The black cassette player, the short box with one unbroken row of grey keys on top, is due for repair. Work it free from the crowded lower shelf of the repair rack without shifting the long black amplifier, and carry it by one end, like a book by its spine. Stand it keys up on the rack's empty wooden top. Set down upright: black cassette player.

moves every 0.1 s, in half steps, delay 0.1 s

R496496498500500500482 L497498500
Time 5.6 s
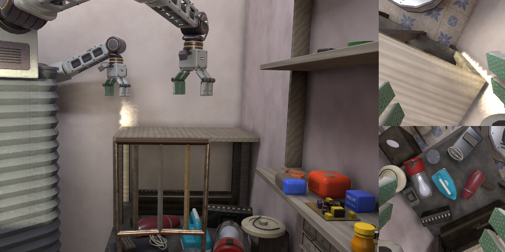C506 R503504530499600500426499568112e455430442 L415510637500600499427500568112e322489647

R497502492500498500500
R496510485500492497500 L496498498e499492506
R497520480500488497500 L495500496e496488511
R496528478500486497500 L494500495e494490509
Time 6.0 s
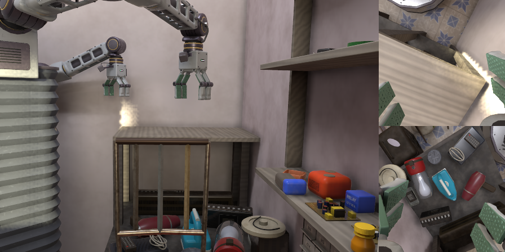C506 R503506528500600500424500565094e455434440 L415510637500600499427500568112e322489647

R496534478498484497500e490578487 L494500495499500498500e496494505
R495536484496484495500e494552495 L495502494e496494505
R498536491496486495500e500522503 L494502495e496496505
R501532502498488494500e504522509 L492502496e497498502
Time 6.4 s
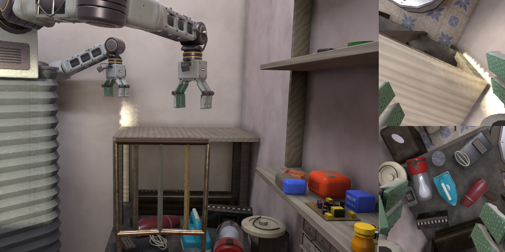C506 R503513525502600499417502556094e453450438 L415511636500600499427501568112e320487649

R504532505497488492500e504534512 L494502495e497498502
R500532507498488494500 L492502493499500498500e497496502
R505534514495486494500 L494502492e497498502
R508534524494484492500 L493504490499500498500e495498504
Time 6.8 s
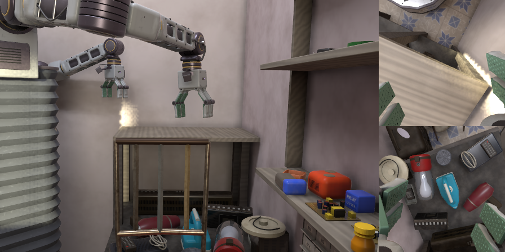C506 R505521527506600498413507549094e453455439 L413512635501600499427502568112e319487650

R509534536493482490500 L492506489e495498504
R510532540490482490500 L488506491499500498500e492496506
R514532547487476487500 L486508491e487490510
R515532556483470485500 L482514489498500497500e482484516
